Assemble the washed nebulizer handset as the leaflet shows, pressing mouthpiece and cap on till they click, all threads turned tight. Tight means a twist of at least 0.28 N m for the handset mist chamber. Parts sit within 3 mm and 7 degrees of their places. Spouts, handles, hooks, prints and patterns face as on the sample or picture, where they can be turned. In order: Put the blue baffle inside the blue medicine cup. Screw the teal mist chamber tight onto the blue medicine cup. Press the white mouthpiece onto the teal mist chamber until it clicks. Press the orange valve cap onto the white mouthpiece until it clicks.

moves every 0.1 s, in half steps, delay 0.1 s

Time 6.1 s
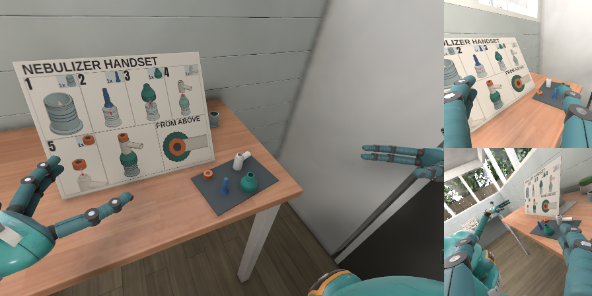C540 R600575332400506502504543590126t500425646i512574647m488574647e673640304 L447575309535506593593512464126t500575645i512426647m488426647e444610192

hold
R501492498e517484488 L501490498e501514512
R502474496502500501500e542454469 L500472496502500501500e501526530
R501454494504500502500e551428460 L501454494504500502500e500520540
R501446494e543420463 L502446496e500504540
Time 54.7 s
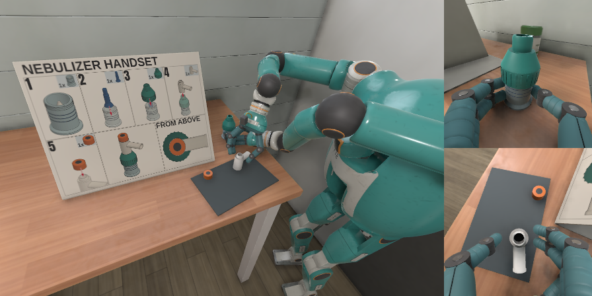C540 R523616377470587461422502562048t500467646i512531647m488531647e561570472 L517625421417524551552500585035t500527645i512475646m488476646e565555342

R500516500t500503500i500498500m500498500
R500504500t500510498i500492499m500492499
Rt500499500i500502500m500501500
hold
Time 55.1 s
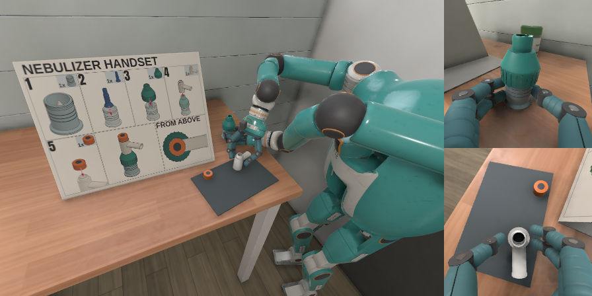C540 R523619377470587461422502562036t500473645i512526646m488526646e561572472 L517625421417524551552500585035t500527645i512475646m488476646e565555342

R500500500t500502501i500497500m500497500
hold
hold
Rt500505500i500496500m500496500
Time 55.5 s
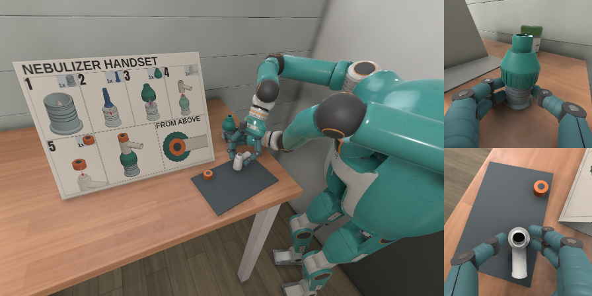C540 R523619377470587461422502562032t500475645i512524646m488524646e561572472 L517625421417524551552500585035t500527645i512475646m488476646e565555342

Rt500505500i500496500m500496500
Rt500505500i500496500m500496500
Rt500499500i500499500m500496500
Rt500507498i500496499m500496499
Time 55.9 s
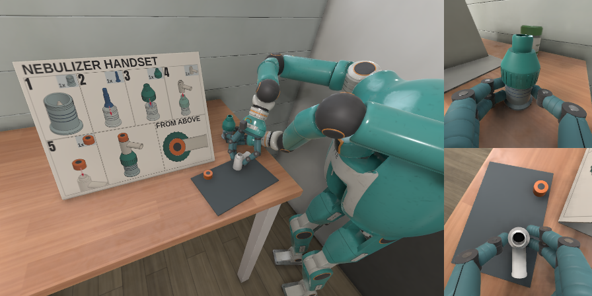C540 R523619377470587461422502562026t500478646i512521647m488521646e561572472 L517625421417524551552500585035t500527645i512475646m488476646e565555342

Rt500520492i500486495m500487495
Rt500525489i500482494m500484494
Ri500482493m500483493
R498498499505500497500t500523490i500481493m500482494
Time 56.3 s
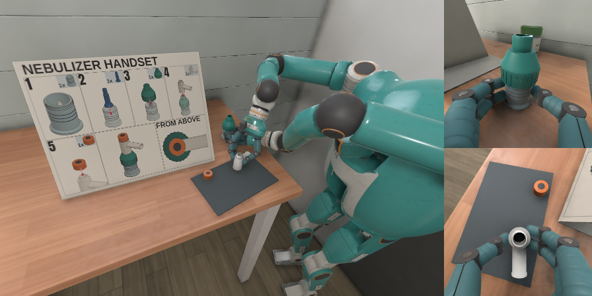C540 R523619377470587461422502562022t500481645i512520646m488520646e561572472 L517625421417524551552500585035t500527645i512475646m488476646e565555342

R497496497512500492500t500522490
R497492495514500492500
R497486497512500492500
R498476499
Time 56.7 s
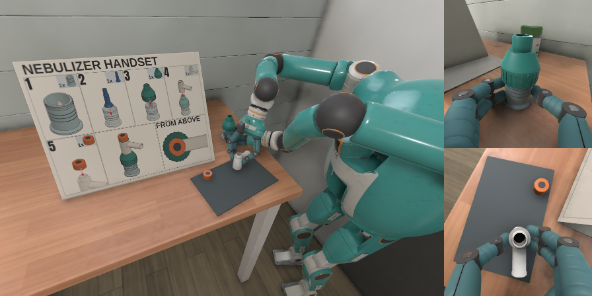C540 R523618377474591467422500562022t500481645i512520646m488519646e558570468 L517625421417524551552500585035t500527645i512475646m488476646e565555342

R500464500503500497500 Lt500467485i500525491
R500454500
R499446502e500464500
R496436516500504500500
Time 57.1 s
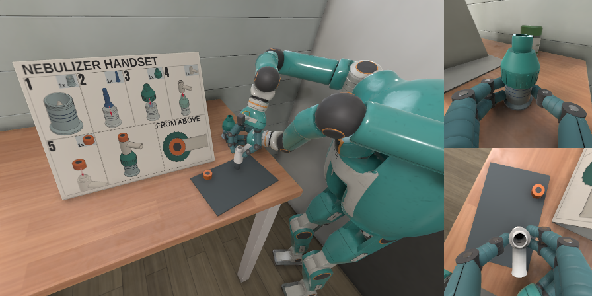C540 R523609376477592470422501562022t500481645i512520646m488519646e557566466 L517625421417524551552500585035t500527645i512475646m488476646e565555342

R495432536500510500500
R493436560500516500500
R490444579502522499500
R491454589502526499500
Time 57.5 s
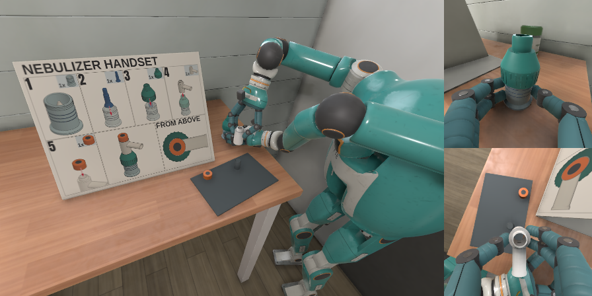C540 R522595386474592472428500569022t500481645i512520646m488519646e560557471 L517625421417524551552500585035t500527645i512475646m488476646e565555342

R495464595502528499500
R499478598500528500500
R504494598500530500500
R508508591500530500500
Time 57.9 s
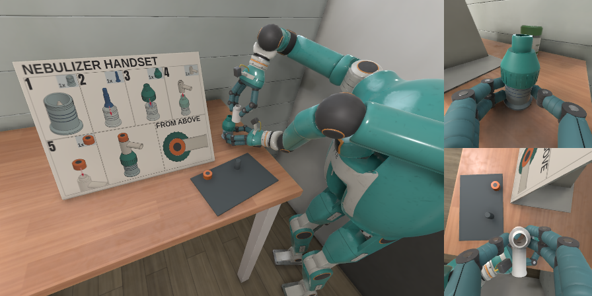C540 R521589407469592479444500583022t500481645i512520646m488519646e571552483 L517625421417524551553500585035t500527645i512475646m488476646e565555342

R510516576500526500500e558488544
R509518556501520502500
R506514538501514502500
R503508520
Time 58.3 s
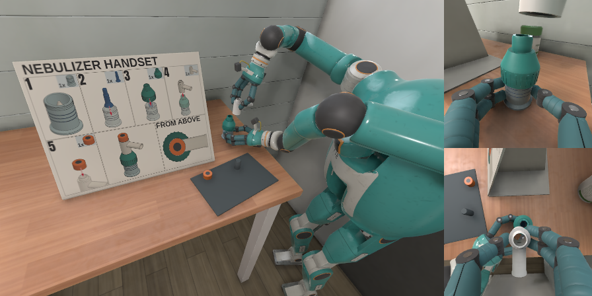C540 R522592423464592484460500591022t500481645i512520646m488519646e583550493 L517625421417524551553500585035t500527645i512475646m488476646e565555342

hold
hold
hold
hold
R483500492503500497500
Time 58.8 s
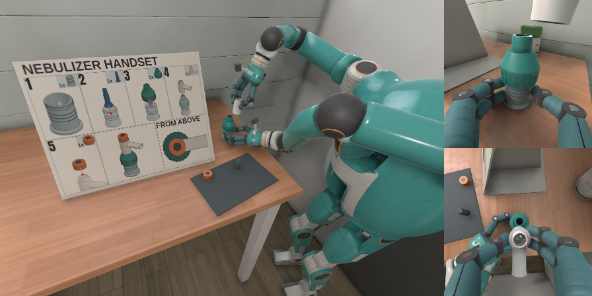C540 R523592424464592485461500592022t500481645i512520646m488519646e585550494 L517625421417524551552500585035t500527645i512475646m488476646e565555342

R467502486507498494500
R467510486507498494500
R475516490505500497500
R486522495504500499500
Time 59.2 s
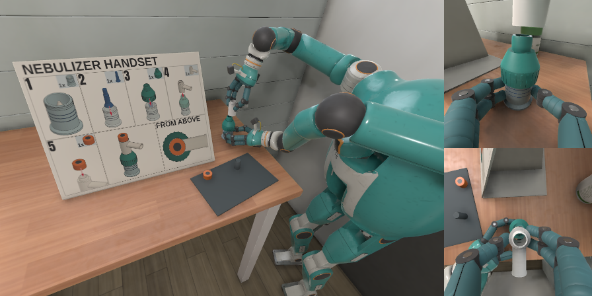C540 R517594422468594488460498592022t500481645i512520646m488519646e579552490 L517626421417524551552500585035t500527645i512475646m488476646e565555342

R496524499
R500524500
R502522499
R502520499
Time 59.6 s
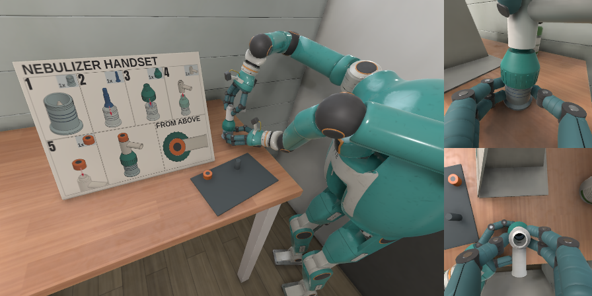C540 R516599422468594490460497592022t500481645i512520646m488519646e577554489 L517625421417524551552500585035t500527645i512475646m488476646e565555342

R500520500
R500524500t500524489i500478491m500479491
R502528499t500527487i500476490m500477490
Rt500530483i500474489m500475489
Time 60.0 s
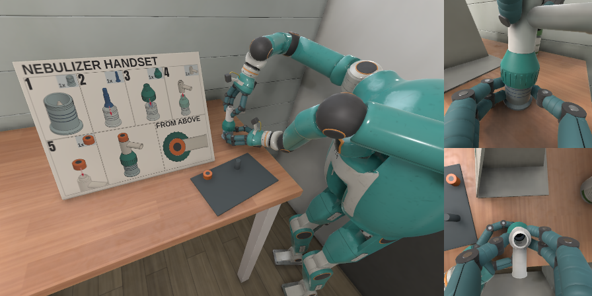C540 R516600422467594489460496592021t500482644i512520646m488519646e577555489 L517626421417524551552500585035t500527645i512475646m488475646e565555342

R502526499t500530484m500476490
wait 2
R502514499
R502504499
R500496500
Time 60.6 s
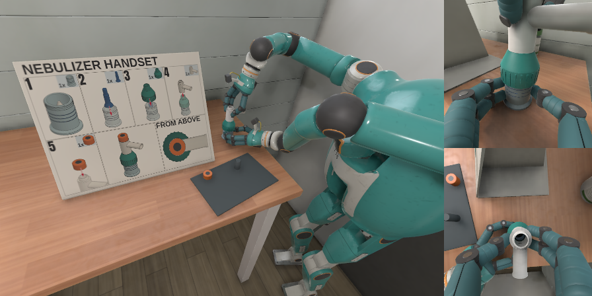C540 R516600421467594490460496592021t500483644i512521646m488520646e577555489 L517626421417524551552500585035t500527645i512475646m488475646e565555342

R500490500
R500490500
R499490498
hold
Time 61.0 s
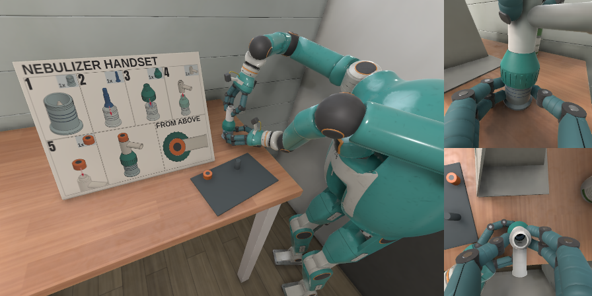C540 R516599422468594490460497592021t500482644i512520646m488520646e576555489 L517625421417524551552500585035t500527645i512475646m488475646e565555342

hold
Rt500523489i500480493m500481493
Rt500508497i500493498m500493498
Rt500499500i500501500m500501500
Rt500498500i500502500m500502500
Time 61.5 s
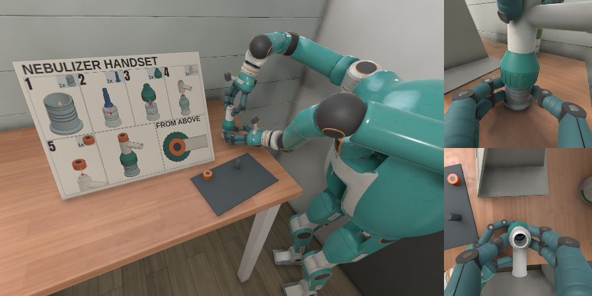C540 R516599421468594490460496592023t500481644i512521646m488520646e576555489 L517625421417524551552500585035t500527645i512474646m488475646e565555342

Rt500498500i500503500m500503500
Rt500497500i500504500m500504500
Rt500487500i500510500m500511500
Rm500513500
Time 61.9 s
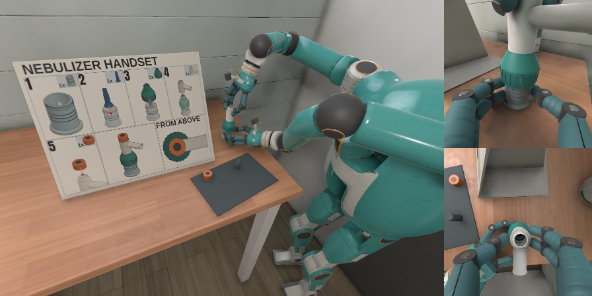C540 R516598421468594489460497592031t500478645i512525647m488525646e576554489 L517625421417524551553500585035t500527645i512475646m488475646e565555342

Rt500491501m500508500
Rt500496501m500502500
hold
Rt500499500
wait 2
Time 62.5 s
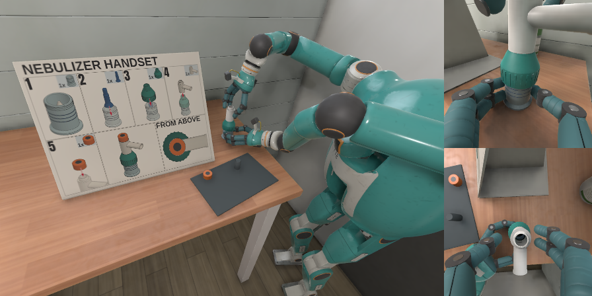C540 R516598421468594489460497592051t500466646i512533647m488534646e576554489 L517625421417524551552500585035t500527645i512475646m488475646e565555342

R500498500
R500482500
R499466498500498500500
R499458482506486498500
R498462461512472499500e468482467
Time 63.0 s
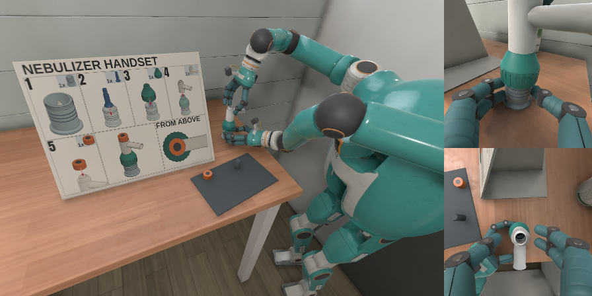C540 R516593421468594489458496591051t500466645i512533647m488533646e576553488 L517625421417524551552500585035t500527645i512475646m488475646e565555342

R498482432518450497500e450488445
R498502409526432495500
R498512399528422495500
R494518400525422493500
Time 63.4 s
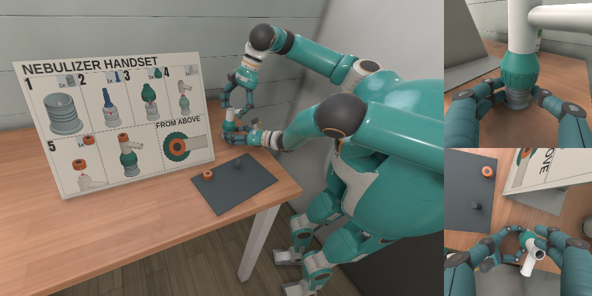C540 R516590405475596492425485565051t500466645i512533647m488533646e566551477 L517625421417524551552500585035t500527645i512475646m488475646e565555342

R487524406523422494500
R481530414521420492500
R471540423518418491500
R460548428516420491500
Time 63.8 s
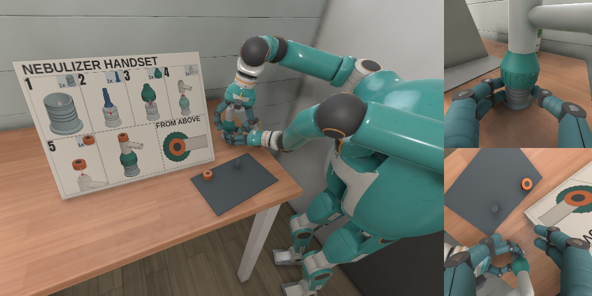C540 R513596385484599497402484508051t500466645i512533647m488533646e554553456 L517625421417524551552500585035t500527645i512475646m488475646e565555342

R451556434516420491500
R449560441514418490500e483520405
R449558450512424491500e490518409
R453550457508434492500
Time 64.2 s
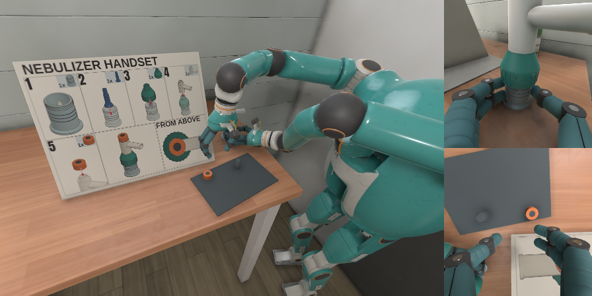C540 R504607372492600500411493455051t500466645i512533647m488533646e548558435 L517625421417524551552500585035t500527645i512475646m488475646e565555342

R464540468506452492500
R476526480503468497500
R487512491502482499500
R495504497
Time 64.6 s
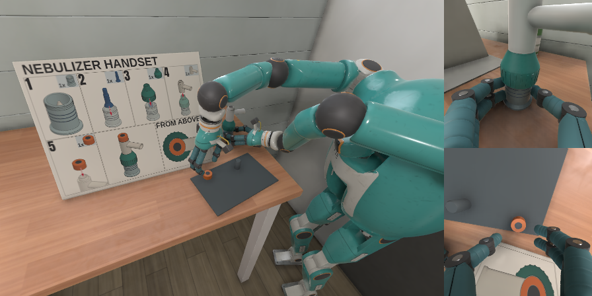C540 R496616364497600503435500424051t500466645i512533647m488533646e548562419 L517625421417524551552500585035t500527645i512475646m488475646e565555342

hold
hold
R504512499t500504500i500496500m500496500
R506524498t500505500i500495500m500495500
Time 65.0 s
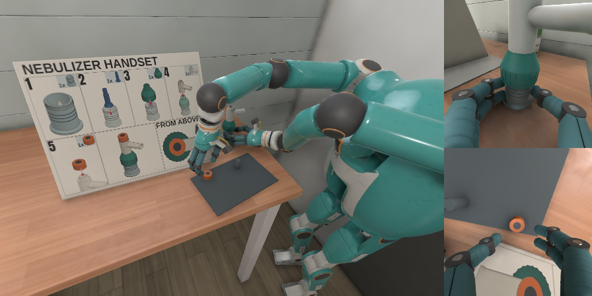C540 R496616364497600503436500423051t500466645i512533647m488533646e548562418 L517625421417524551552500585035t500527645i512475646m488475646e565555342

R506534498i500497500m500497500
R506534498t500514497i500489498m500489498
R504530499t500505499i500496499m500496499
R502524499t500499500i500500501m500500501
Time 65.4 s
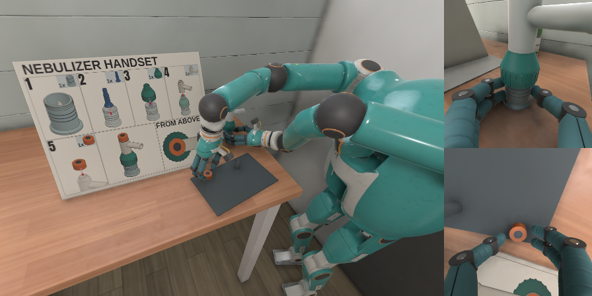C540 R497623364497600503436500423034t500475644i512526646m488526646e548566419 L517626421417524551552500585035t500527645i512475646m488475646e565555342

R500516500i500504501m500504501
hold
R500502500
hold
